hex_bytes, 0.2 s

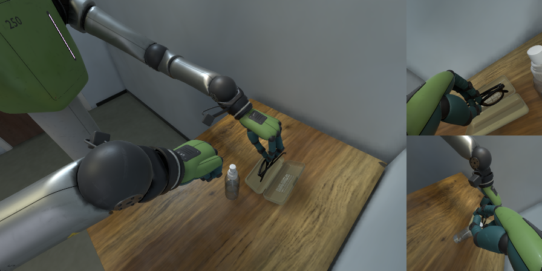R -41 356 218, 9 99 7, 61 -10 79, 0, tips 33 78 95, 29 110 121, 5 41 64, -10 38 59, -22 38 55. L 140 447 331, 25 95 -20, -73 32 61, 0, tips 15 -40 123, 23 -53 125, 6 -54 125, -10 -43 56, -22 -42 51. Camera 532, -7 72 69, 100 9 0

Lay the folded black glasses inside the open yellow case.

7FC7FE7FE800800800FFF8008008008008008008008008008008008008008008007FD7FA80D8047FE7F7FE7800800800800800800800800800800800800800800800
